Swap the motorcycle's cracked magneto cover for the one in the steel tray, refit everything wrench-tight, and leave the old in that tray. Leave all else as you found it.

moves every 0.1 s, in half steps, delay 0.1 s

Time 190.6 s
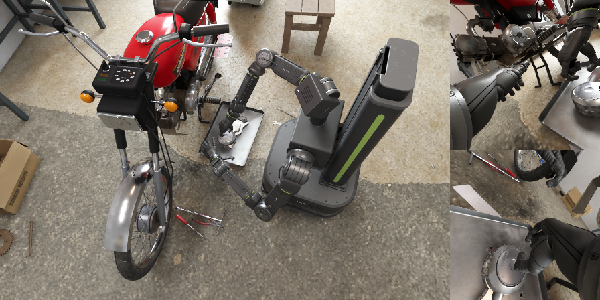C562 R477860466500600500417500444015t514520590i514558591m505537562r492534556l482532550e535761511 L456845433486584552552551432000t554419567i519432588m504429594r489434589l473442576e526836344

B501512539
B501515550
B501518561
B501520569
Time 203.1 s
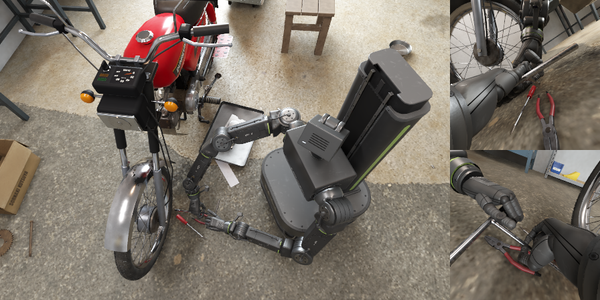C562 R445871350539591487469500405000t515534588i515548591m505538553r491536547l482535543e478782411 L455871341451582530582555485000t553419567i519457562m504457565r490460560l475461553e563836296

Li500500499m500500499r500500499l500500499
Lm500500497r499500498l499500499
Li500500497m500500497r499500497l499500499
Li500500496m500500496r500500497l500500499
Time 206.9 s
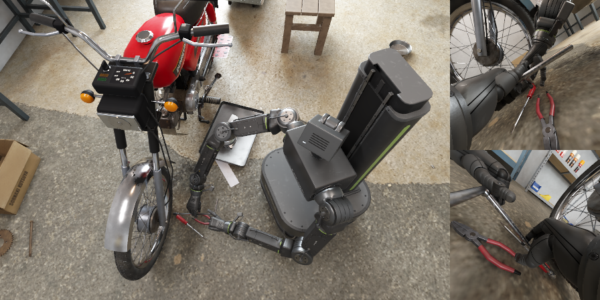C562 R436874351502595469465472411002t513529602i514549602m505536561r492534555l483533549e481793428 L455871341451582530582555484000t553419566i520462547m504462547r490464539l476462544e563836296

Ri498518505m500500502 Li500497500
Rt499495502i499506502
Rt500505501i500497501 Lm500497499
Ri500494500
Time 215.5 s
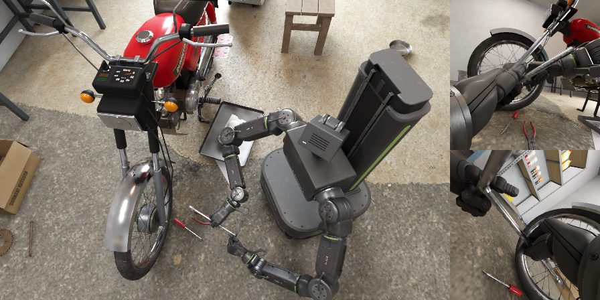C562 R463841325449582474447446434000t510548594i518525595m505539552r491536547l482535543e487807427 L483846317467528590579560510000t550417566i519461547m504462544r490464539l476463541e573810259

R521464479498514511500 L519476472527514487500
R513476488i504484485 L513486482t499499500
hold
R503492500499500502500
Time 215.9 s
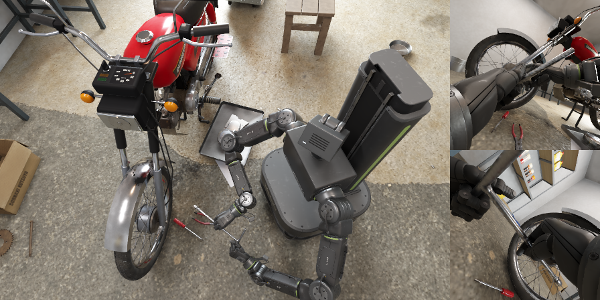C562 R467836321441578479445442440000t510548594i517526597m505539551r491536547l482535543e488809419 L486841313477515596584553512000t546416565i519461547m504462544r490464539l476463541e573807256

Rt510523482i503488489
Ri503488491
hold
L500500497 B500500498
Ri504485486 B500501491
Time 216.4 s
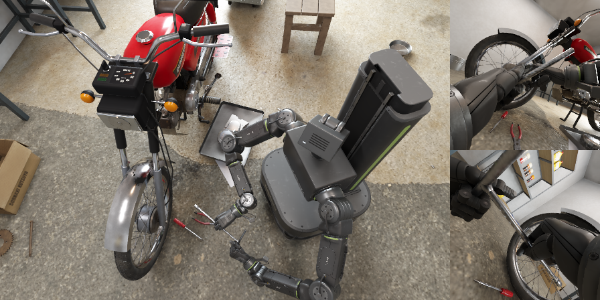C562 R467835321441578480444442440000t510548594i517526597m505539551r491536547l482535543e488809418 L487840312478514596584553512000t546416566i519461547m504462544r490464539l476463541e573807256

B500502481
B500503470
Rt509523481i502488490 B501504460
B501505451
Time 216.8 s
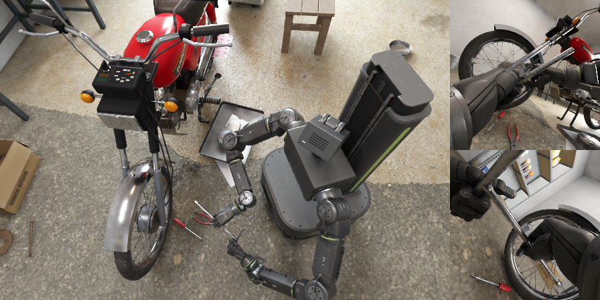C562 R465835326440578483442442443000t511548594i518524595m505539551r491536547l482535543e490809422 L484840317482514597585552508000t546416566i519461547m504462544r490464539l476463541e567807256

B501506443
B501507435
Ri503487489 B502508428
B502508423
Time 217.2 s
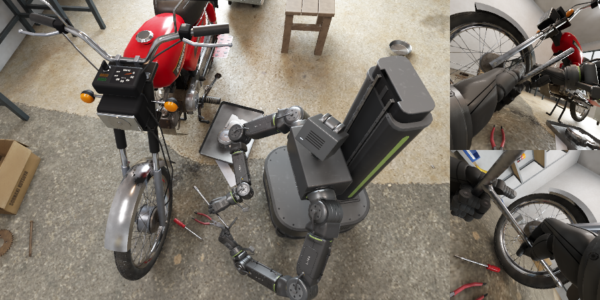C562 R459835341438578491435442451000t511548594i517525596m505539551r491536547l482535543e499809434 L477840329496514599585552496000t546416566i519461547m504462544r490464539l476463541e549807258

B502508419
B501509417
B501509415
B502509415
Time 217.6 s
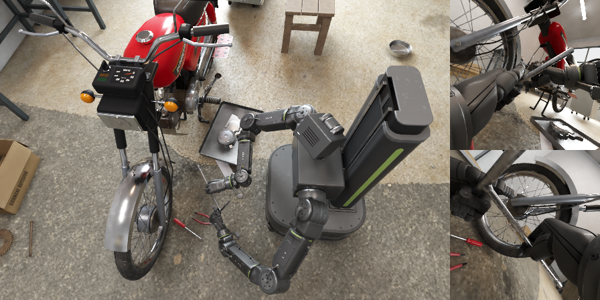C562 R454835370438578507424442469000t511548593i517525596m505539551r491536547l482535543e515809449 L468840353521514597581552475000t546416566i519461547m504462544r490464539l476463541e523807266

B502509416
B502509419
B501508423
B502507429
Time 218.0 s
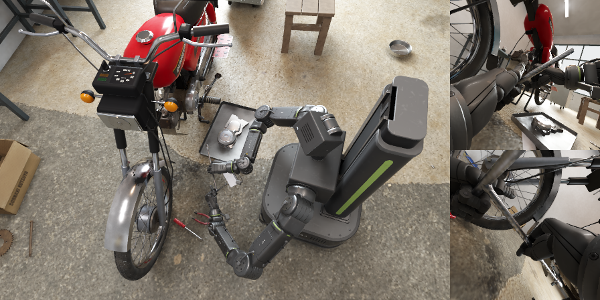C562 R457835397441578521419442488000t511548593i517525596m505539551r491536547l482535543e534809459 L467840378543514589573552456000t546416566i519461547m504462544r490464539l476463541e499807280

B501506435
R502494501 B501506442
B501505450
Rt510523481 B501505460
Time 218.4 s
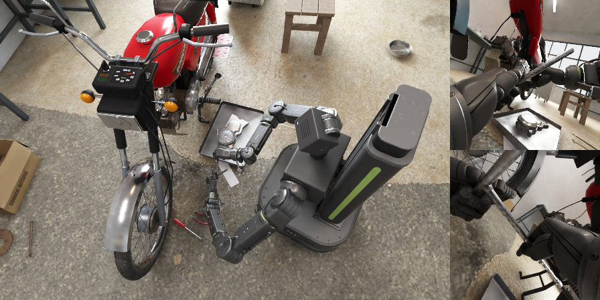C562 R463835416446578531418442502000t511548593i517525596m505539551r491536547l482535543e552809465 L469840396558514580564552444000t546416566i519461547m504462544r490464539l476463541e482807295

B500503470
B500502480
B500501490
hold
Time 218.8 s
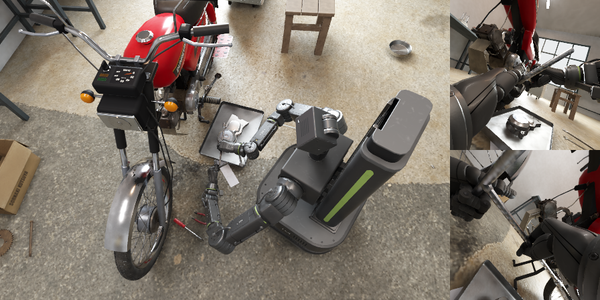C562 R468835428449578537419442512000t511548593i517525596m505539551r491536547l482535543e560809466 L472840407567514573558553437000t546416566i519461547m504462544r490464539l476463541e475807304

hold
hold
R482496508500500500500 L482496508500500497500
R461494517 L461494517499500492500
